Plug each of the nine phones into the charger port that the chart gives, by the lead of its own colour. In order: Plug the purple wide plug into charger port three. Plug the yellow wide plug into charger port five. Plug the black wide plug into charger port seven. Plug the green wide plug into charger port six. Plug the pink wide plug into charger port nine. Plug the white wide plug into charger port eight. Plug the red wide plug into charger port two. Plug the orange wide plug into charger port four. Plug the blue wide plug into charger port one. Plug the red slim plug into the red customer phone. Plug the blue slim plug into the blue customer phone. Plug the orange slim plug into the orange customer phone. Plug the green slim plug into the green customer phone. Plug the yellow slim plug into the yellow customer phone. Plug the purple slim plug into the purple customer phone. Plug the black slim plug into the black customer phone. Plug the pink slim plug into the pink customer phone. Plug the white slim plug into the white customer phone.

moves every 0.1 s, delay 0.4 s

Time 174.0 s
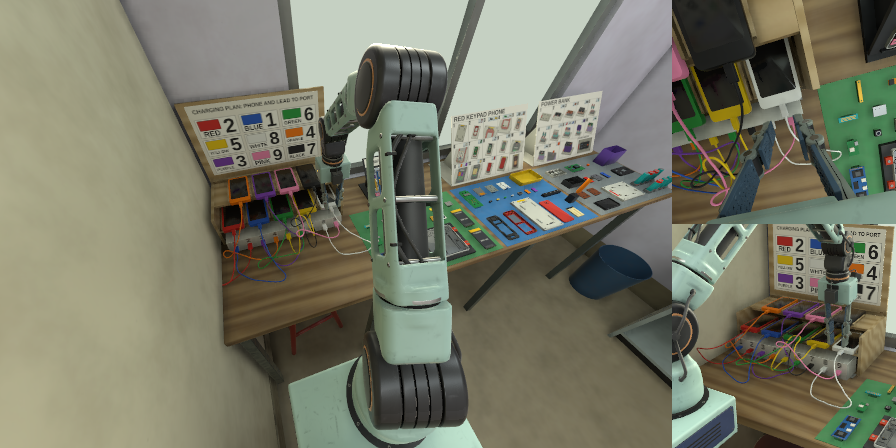C547 R494643406497600507594500533038e517527332

R497474455
R497474455
R498475455
R498478461
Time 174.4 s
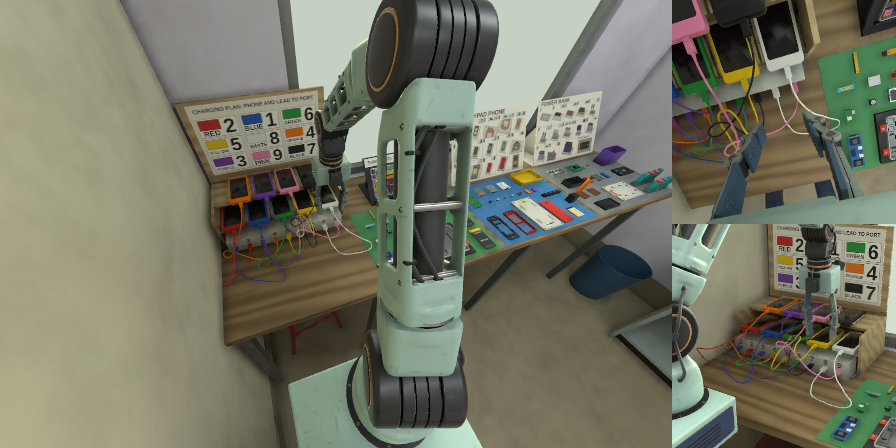C547 R493631389498600507594500533060e518514317

R498483471
R498490482
hold
R500500499
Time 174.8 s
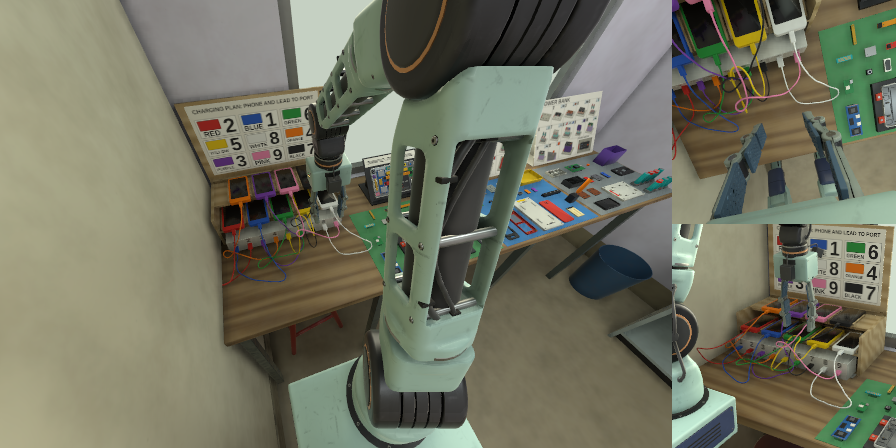C547 R492620369498600508594499533060e519504297

hold
hold
hold
hold
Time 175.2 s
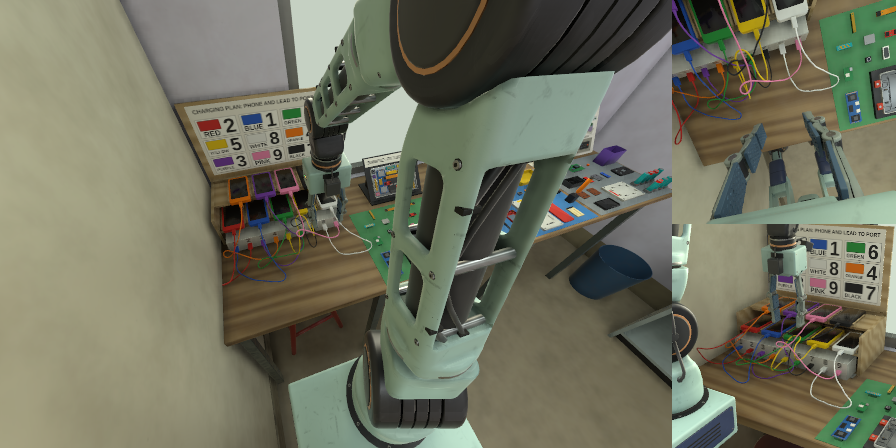C547 R492617362498600507594500533060e518501287

hold
hold
hold
hold
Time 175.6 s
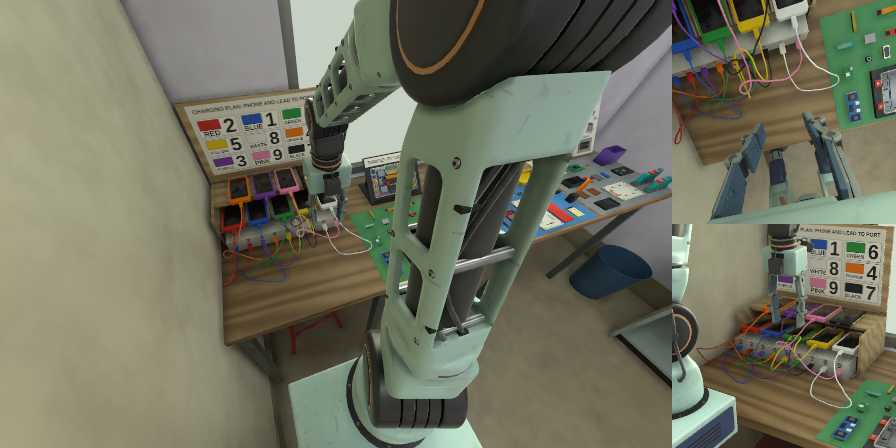C547 R492617362498600506594500533060e518501287

hold
hold
hold
hold
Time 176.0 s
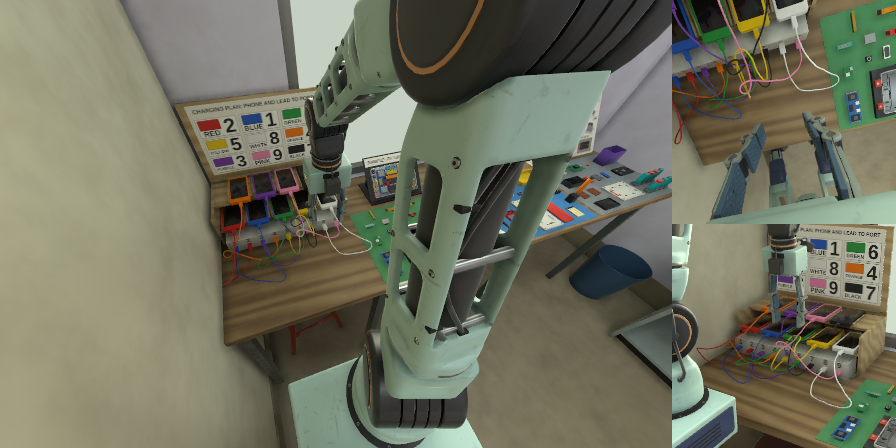C547 R492617362498600506594500533060e518501288

done
